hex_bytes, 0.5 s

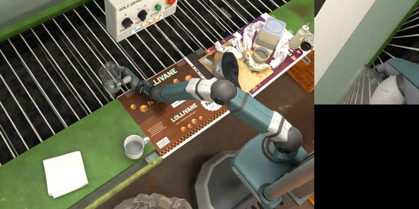R -115 1323 823, -98 -10 -19, -20 8 98, 96, tips 16 -11 123, 21 107 123, 4 97 126. Camera 1389, 7 89 46, 100 -8 0

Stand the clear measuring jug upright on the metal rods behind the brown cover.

80F7D97CB7FE8057F70007F46DF7BE8058F77AB7FC882801
